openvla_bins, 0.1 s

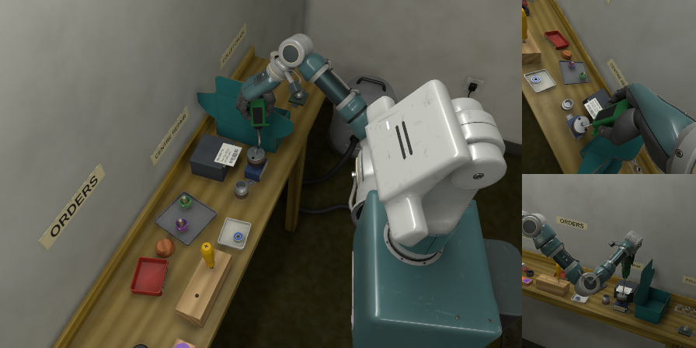R -9 -166 1251, 3 58 82, -99 12 -5, 35, tips 15 22 124, 20 73 125, 4 72 125, -12 71 122, -28 69 109. Base. Camera 1185, 0 -59 -81

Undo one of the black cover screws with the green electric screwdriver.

127 127 130 128 128 128 55 128 128 128 128 128 128 128 128 128 128 128 128 128 128 128 128 128 128
